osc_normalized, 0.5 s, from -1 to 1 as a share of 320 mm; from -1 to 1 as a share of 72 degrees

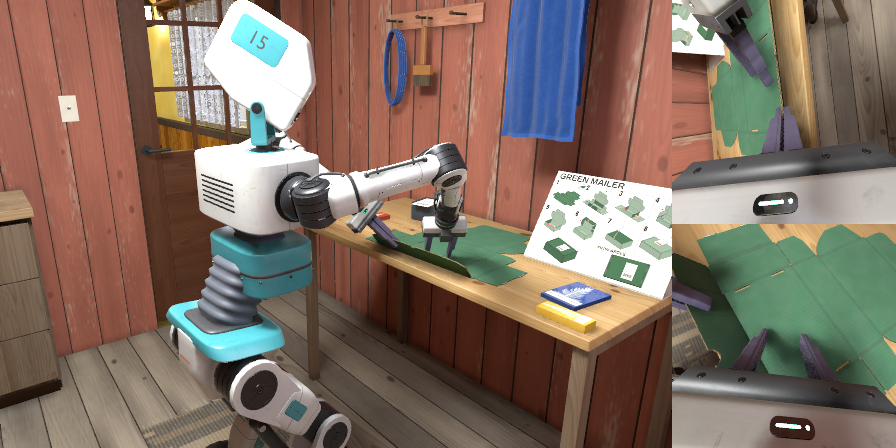R 640 -94 780, 38 45 -81, 77 -64 0, 59. L 554 17 805, 56 -42 -71, -79 1 -62, 3. Base. Camera -591 -1115 1357, 60 75 -29, 78 -63 -1

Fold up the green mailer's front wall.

[-0.010, -0.056, 0.222, 0.030, 0.011, 0.039, 0.06, -0.006, 0.003, 0.000, 0.000, 0.000, 0.000, 1.00, 0.000, 0.000, 0.000]
